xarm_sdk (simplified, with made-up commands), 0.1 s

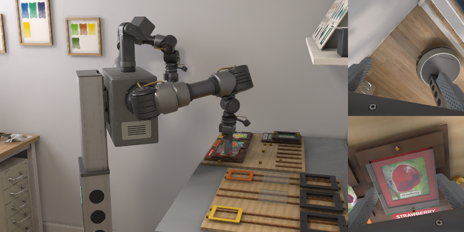R 504 -6 54, -1 3 -100, -53 -85 -2, 99. L 377 516 230, 0 0 -100, 0 -100 0, 110. Base. Camera -221 -1693 650, 26 94 -23, 96 -27 -1
right.set_servo_cartesian([503.6, -5.7, 54.1, -178.9, 1.0, -32.0])
right.set_gripper_position(766)
left.set_servo_cartesian([376.6, 515.5, 230.2, 179.9, 0.0, 0.0])
left.set_gripper_position(850)
base.move(0.0, 0.0, 0.0)

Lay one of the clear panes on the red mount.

right.set_servo_cartesian([503.5, -6.1, 45.3, -177.9, 2.0, -32.0])
right.set_gripper_position(734)
left.set_servo_cartesian([376.9, 514.9, 230.4, 180.0, 0.0, 0.0])
